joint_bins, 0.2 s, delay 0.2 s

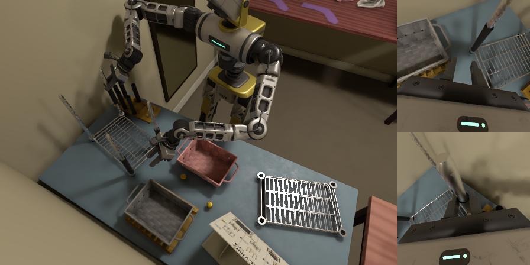R joints 101 64 -111 117 34 -73 92, 533 -338 241, 72 -33 -61, -41 -91 1, 24. L joints 56 27 -57 83 43 -59 21, 627 87 157, 62 -31 -72, -45 -89 0, 33. Torso joints 455. Base. Camera 791 542 986, -40 -40 -82, -69 73 -2

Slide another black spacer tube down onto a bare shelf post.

112 123 126 120 112 134 141 46 128 128 128 128 128 128 128 76 128 128 128 128
